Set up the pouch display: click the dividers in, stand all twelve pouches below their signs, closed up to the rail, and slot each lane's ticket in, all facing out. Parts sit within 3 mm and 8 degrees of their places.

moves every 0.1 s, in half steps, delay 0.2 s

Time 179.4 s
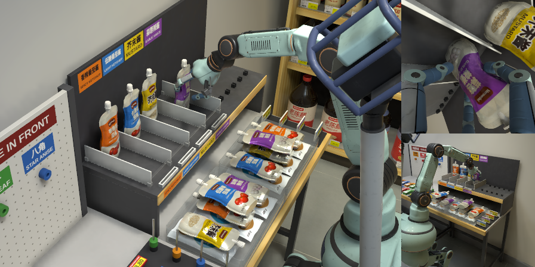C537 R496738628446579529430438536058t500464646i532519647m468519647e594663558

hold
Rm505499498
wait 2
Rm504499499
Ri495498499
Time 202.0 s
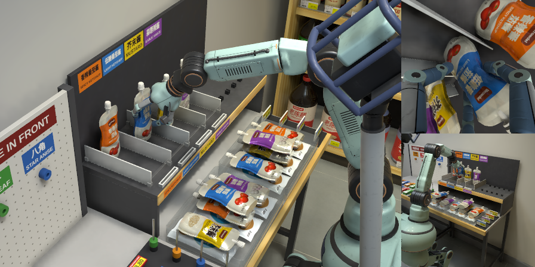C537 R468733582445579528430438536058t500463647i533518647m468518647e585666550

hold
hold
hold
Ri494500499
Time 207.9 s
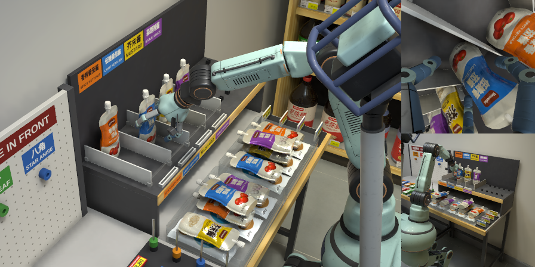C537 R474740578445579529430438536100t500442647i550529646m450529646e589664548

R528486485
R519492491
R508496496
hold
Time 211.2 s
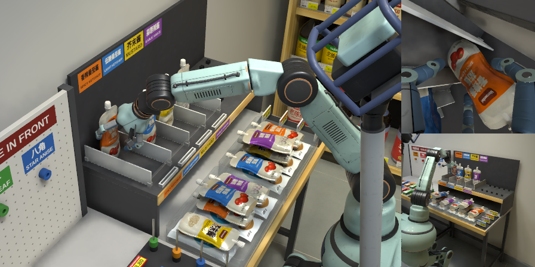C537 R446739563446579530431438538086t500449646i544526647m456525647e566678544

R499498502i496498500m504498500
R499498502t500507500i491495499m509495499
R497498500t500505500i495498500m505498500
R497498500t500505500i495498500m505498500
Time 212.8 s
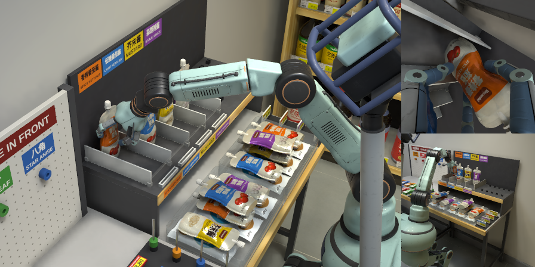C537 R445738563446579530431438538060t500465647i535518647m465518647e565679544

R505486496i495501500m505501500
R512482494i494501499
R523482489m506501499
R531484485i494501499m507501499
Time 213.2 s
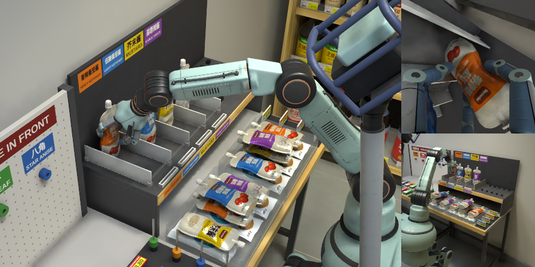C537 R445736563446579529431439538061t500463647i535518647m465518647e565679544

R536486481500498500500i494500499
R537490480
R534494483500498500500i494500499m507500499
R528496485i494501499
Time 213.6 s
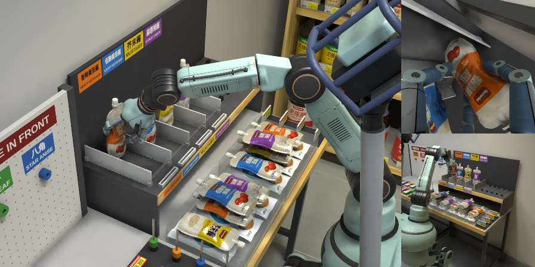C537 R451733560446579529431438537060t500463647i533519647m466519647e571674544

R520498490
R512498494i494501499
Ri494500499m506501498
R501498498
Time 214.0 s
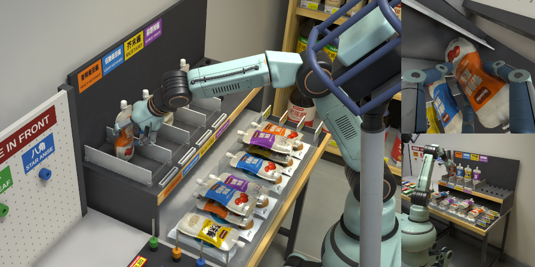C537 R457733557445579529430438537058t500463647i533519647m468518647e577670543

Ri494500499m506501498
Ri494500499
hold
hold
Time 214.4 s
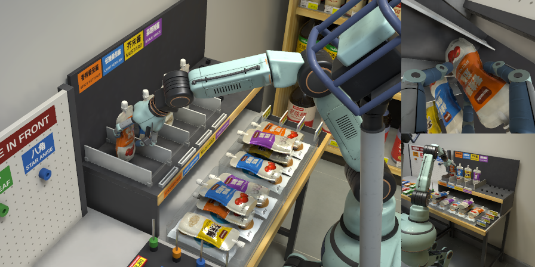C537 R458733557446579529430438537058t500463647i532519647m468518646e577670543

hold
Rm506501499
hold
hold
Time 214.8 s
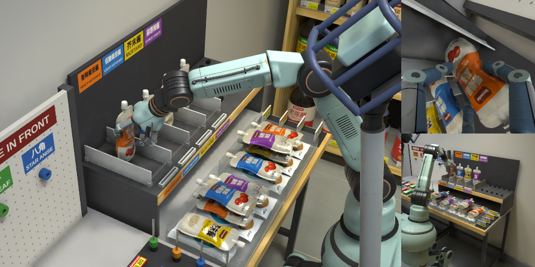C537 R458733557446579529430439537058t500463647i532518647m468518646e577670543

Rm505500500
hold
hold
hold
Ri494501498
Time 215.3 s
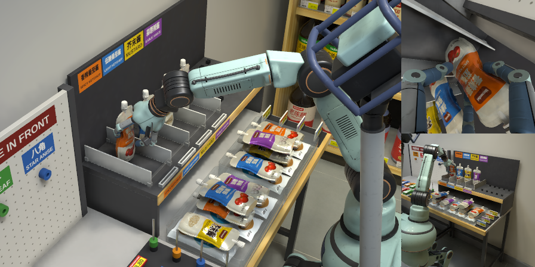C537 R458733557446579529430439537058t500463647i532518647m468519647e577670543

R503500500
R504504498
R504506498i495501499m506500498
R504512498
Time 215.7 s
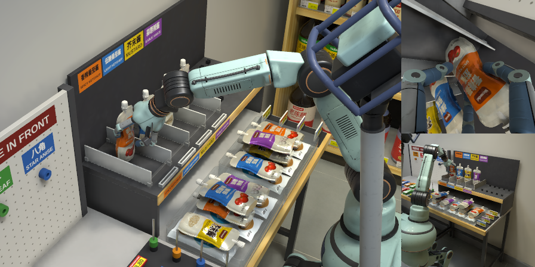C537 R458733557446579529430439537057t500463647i531518646m468519647e577670543

R504514498
R504516498i496501500m505500499
R503516500
R500512500
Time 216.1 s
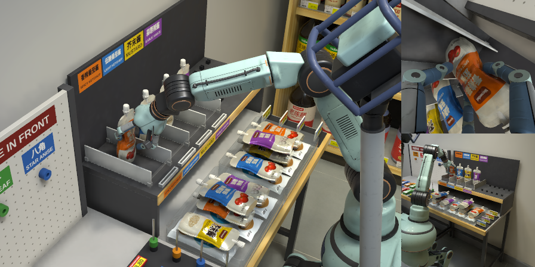C537 R459735557446579529430438537057t500463647i531518646m468519646e577669543

R500506500
hold
hold
hold
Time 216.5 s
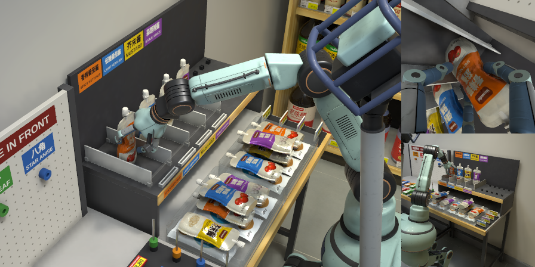C537 R459738556445579529430438537058t500463647i532519647m468519646e577670543

Rm504499499
hold
Ri495499499
hold
hold
hold
Ri496499499
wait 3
Rt500496500i499501500m500501500
Ri500501500m500502500
R503502500i500502500m499502500
Ri500501499
R500500500t500496500i502502499m498502499
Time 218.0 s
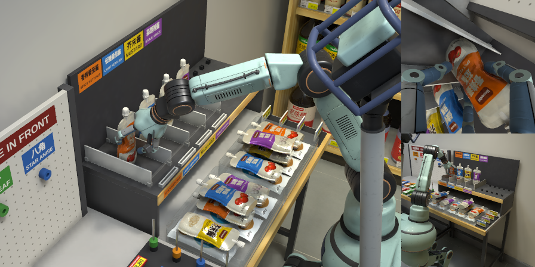C537 R459738556446579529430438537063t500460647i534520647m466520647e577670543

R500500500
R501502498t500495500i504503500m496503499
Ri503503500m497503500
R501500498t500495500i505504500m495504500
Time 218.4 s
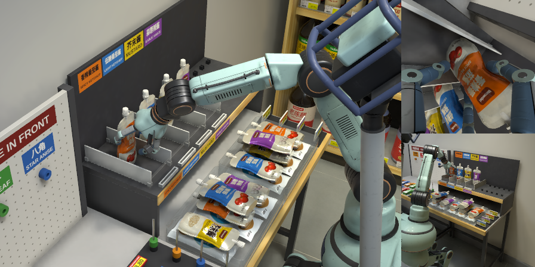C537 R459738556446579529430438537070t500457647i537522646m463522646e577670543

R501502498i504502500
R502502497t500495500i505502500m495502500
hold
R503502500t500495500i504502500m496501500
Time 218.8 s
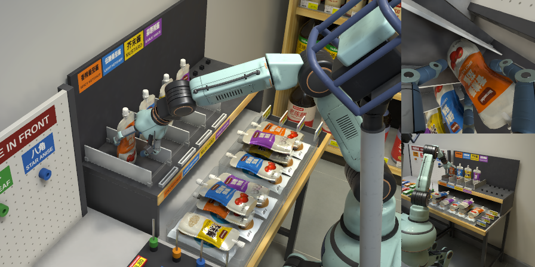C537 R460739556446579529430438537081t500452647i542525646m458525646e577669543

R503502500t500496500
R501502498t500495500i505502500m496502500
R501502498t500496500
R501504498t500496500i504502500m496502500
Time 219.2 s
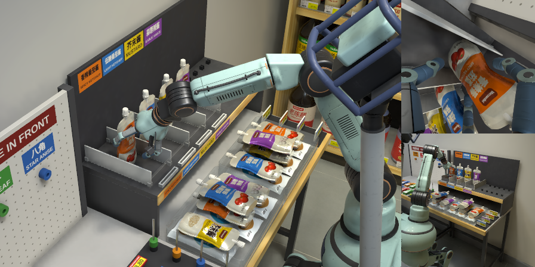C537 R460739556445579529430438537091t500447647i546527646m454527646e578669543

R501502498
R504502498
R512500494
R520498490
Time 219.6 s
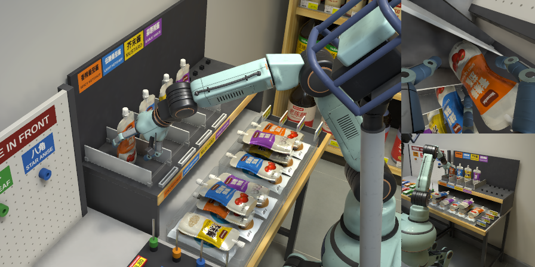C537 R460740555445579529430438537100t500442647i550529646m450529646e578669543

R528492485
R533488482
R530488482
R524488488
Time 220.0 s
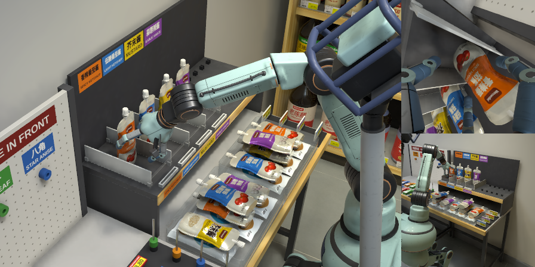C537 R464739553445579529431438537101t500442647i551529646m449529646e581667543

R512492494
hold
hold
R500502500
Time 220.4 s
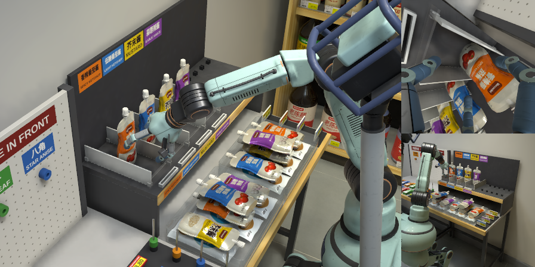C537 R469737551445579529431438537101t500442647i551529646m449529646e586665542

hold
B498500500
B489500500
B475500500
B460501500
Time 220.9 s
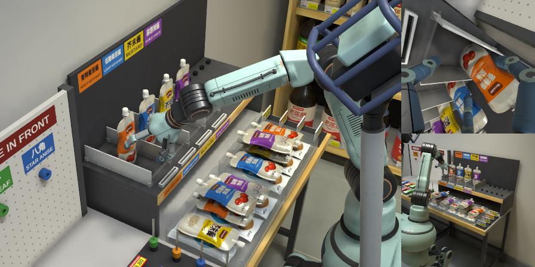C537 R470737551446579529430438537101t500442647i551529646m449529646e586665542

B451501500
B451501500
B459500500
B474500500
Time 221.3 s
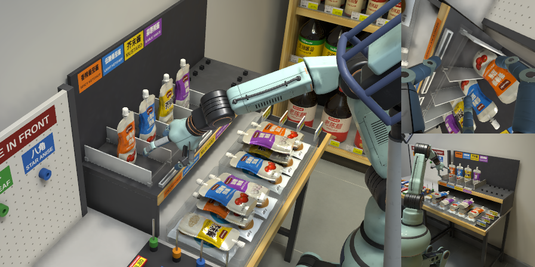C537 R485737542445579529430438537101t500442647i551529646m449529646e599665535

hold
hold
hold
hold
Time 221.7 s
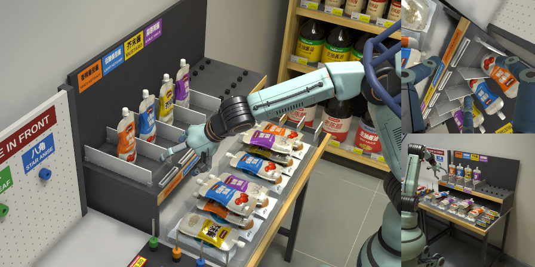C537 R494737538445579529431438537101t500442647i551529646m449529646e611665530

hold
hold
hold
R508506503495500494500t500498500i501501500m499501500
